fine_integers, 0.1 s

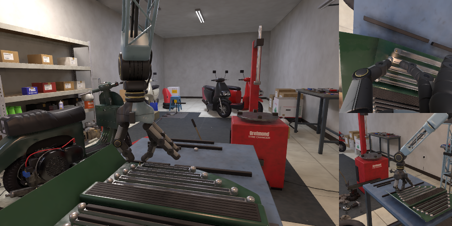R 712 -91 892, 1 0 -100, -99 -13 -1, 20, tips 0 -23 176, 30 123 159, 0 20 178, -30 123 158. Camera 524 501 1142, 14 -97 -18, -99 -13 -2
71209,-9143,89179,-23555,20715,-117,1990,0,-2272,17568,3034,12302,15857,0,2047,17785,-3034,12315,15846

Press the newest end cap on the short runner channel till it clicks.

70637,-9182,88064,-23567,20722,-91,1974,0,-2219,17557,3034,12463,15702,0,1999,17774,-3034,12515,15646
